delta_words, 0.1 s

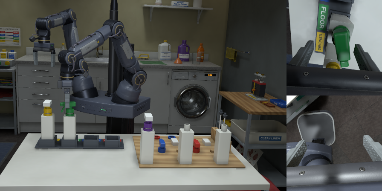R -553 279 1951, 0 100 0, -91 0 40, 110. L -349 420 1615, 0 100 0, 20 0 -98, 78. Base. Camera 635, 1 22 98, 100 -5 0

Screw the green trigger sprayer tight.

R right 0 L right 13 near 8 tipaway 0 close 32 B500500500
